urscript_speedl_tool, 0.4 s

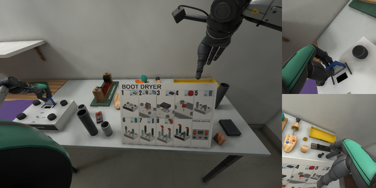R 205 197 366, 0 100 0, 45 0 89, 96, tips 15 -12 123, 21 106 124, 4 106 125, -13 107 122, -28 104 102. L -608 421 496, -20 98 6, -7 5 -100, 6, tips 15 -36 124, 23 -57 126, 6 -57 125, -10 -43 56, -22 -42 51. Base. Head 27 33. Camera 539, -4 64 76, 100 6 0

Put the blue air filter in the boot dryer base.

speedl(in_tool([0.000, 0.000, 0.000, 0.00, 0.00, 0.00]), a=5) # right
rq_move(0) # right
set_thumb([0.000, 0.000, 0.000]) # right
set_index([0.000, 0.000, 0.000]) # right
set_middle([0.000, 0.000, 0.000]) # right
set_ring([0.000, 0.000, 0.000]) # right
set_little([0.000, 0.000, 0.000]) # right
speedl(in_tool([-0.001, 0.003, 0.010, 0.00, 0.00, 0.00]), a=5) # left
rq_move(255) # left
set_thumb([0.000, 0.000, 0.000]) # left
set_index([0.000, 0.000, 0.000]) # left
set_middle([0.000, 0.000, 0.000]) # left
set_ring([0.000, 0.000, 0.000]) # left
set_little([0.000, 0.000, 0.000]) # left
set_base([0.000, 0.000, 0.000])
set_head([0.00, 0.00])
